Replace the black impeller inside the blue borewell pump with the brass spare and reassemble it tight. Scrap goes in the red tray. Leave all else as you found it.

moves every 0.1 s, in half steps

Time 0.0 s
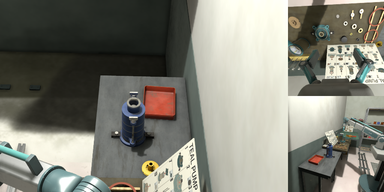C548 R479742348500600500499500600096e459693360

hold
R500496500
R500486500e500486500
R500472500e500472500
R500456500e500456500
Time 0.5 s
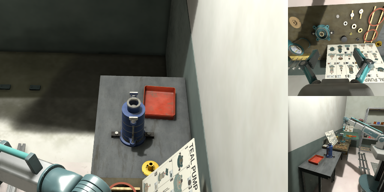C548 R479739348500600500499500600096e459690360

R500444500e500444500
R500436500e500436500
R500440500e500440500
R500442500e500442500
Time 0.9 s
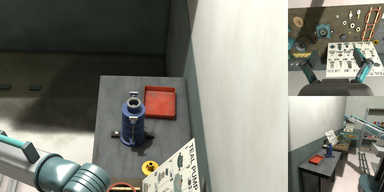C548 R479729348500600500499500600096e459680360

R500444500e500444500
R500442500e502442501
R500444500e500444500
R500446500e500446500
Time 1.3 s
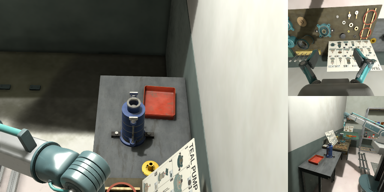C548 R479719348500600500499500600096e459670360

R500448500e500448500
R500450500e500450500
R500454500e500454500
R500464500e500462500
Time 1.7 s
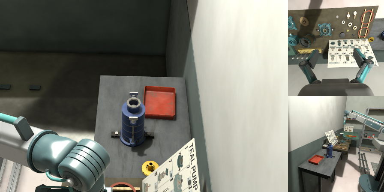C548 R479710348500600500499500600096e459661360

R500478500
hold
hold
hold
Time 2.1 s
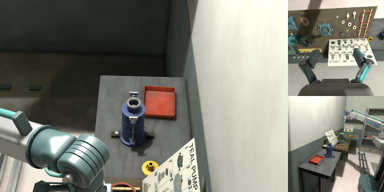C548 R479707348500600500499500600096e459658360

hold
R501498510501508498500
R505500522501518498500
R508504543500534496500
R511506564502552494500
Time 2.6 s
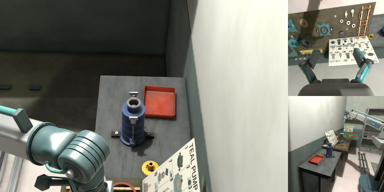C548 R480707351501600500509500600096e459658363

R516508591505574492500
R520508610509592489500
R523510624512602489500
R523512631516608486500
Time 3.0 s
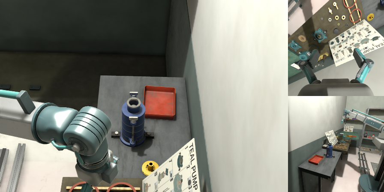C548 R483709366507600502550495587096e457660378

R524512634519610486500
R524512634521612485500
R524512634527612484500
R524512634531610482500
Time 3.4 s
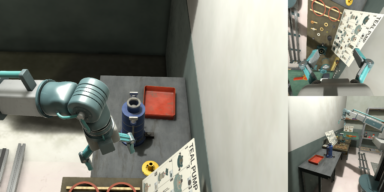C548 R488711393519598505594480527096e454663397

R524512634536608480500
R526510635541608481500
R526510635548606481500
R527510633551604480500
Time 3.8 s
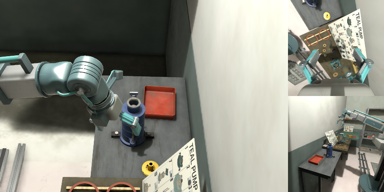C548 R492713417535593509586471459096e449668416

R524512629556598479500
R523510624558592480500
R520510610556578483500
R517506589546564487500
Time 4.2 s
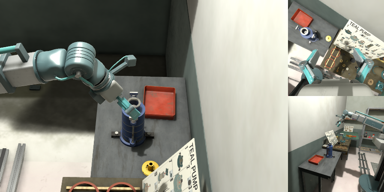C548 R497715439553584513546485412096e443674432

R512504562534544491500
R507504540523528493500
R503502521514514497500
hold
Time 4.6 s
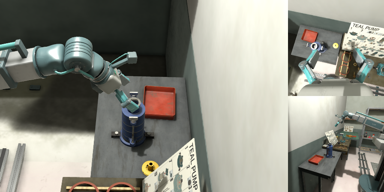C548 R498716448559579515525499403096e440677439

hold
hold
B500501500
B500507500
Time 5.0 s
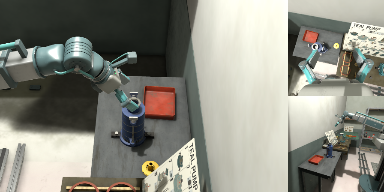C548 R498716448560579515525500403096e440677439

B500520500
B500534500
B500547500
B500555500
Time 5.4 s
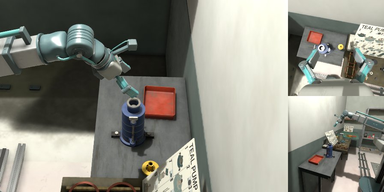C548 R498716461560579516525500403096e440677452

B500560500
B500561500
B500559500
B500552500
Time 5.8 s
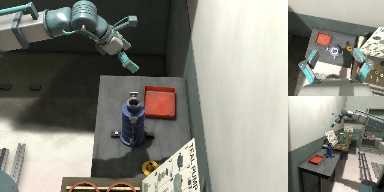C548 R498716491560579515525500403096e440677478

B500543500
B500531500
B500517500
R500500496
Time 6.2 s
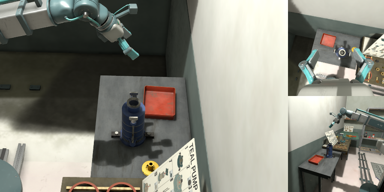C548 R498716503560579515525500403096e440677493

hold
hold
hold
hold
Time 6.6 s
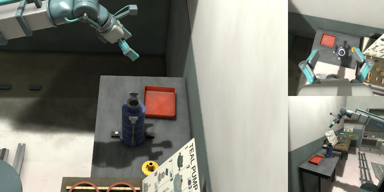C548 R498716501560579515525500403096e440677492

hold
hold
hold
hold
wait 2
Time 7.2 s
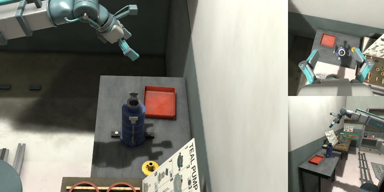C548 R498716501560579515525500403096e440677493

R502508501500500504460
R501520503497500508460
R502542504496500514460
R503562507495500523460
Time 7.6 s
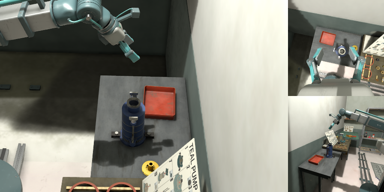C548 R498720502555582514525500403069e442679493

R505588510491500532460
R506608513489500540465
R508622514488500545500
R508626514489500547500
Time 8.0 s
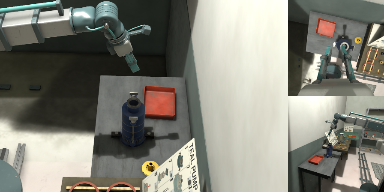C548 R499739504534594509525500403027e454688497

R508624514489500547500
R506620513487502546500
R504606512489502540500
R504588512491500532500
